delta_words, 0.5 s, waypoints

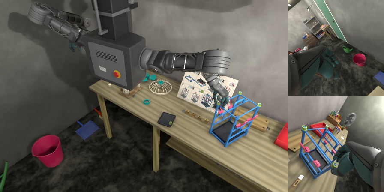R 446 784 890, 0 100 -1, 78 -1 -63, 28, tips 15 26 124, 24 69 125, 6 68 125, -10 41 62. L -544 625 1367, -1 100 0, 77 1 63, 26, tips 15 -26 124, 24 -68 126, 6 -67 125, -10 -40 66. Base. Camera 1078, -2 63 78, 100 3 0

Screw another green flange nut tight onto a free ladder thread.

R left 1 tipaway 1 ccw 59 tipleft 1 open 1t500499500i499501500m500500500r500499504 L right 0 open 1t500501500i500499500m500499500r500500500 B500500500
